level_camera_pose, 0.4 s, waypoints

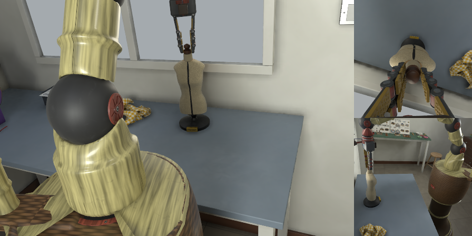R -2 355 1201, 0 100 0, -100 0 3, 28. Base. Camera 692, -5 48 88, 99 11 0
R500589550500600500400500503028 B500500500

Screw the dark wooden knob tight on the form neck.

R500589551500600500403500476041
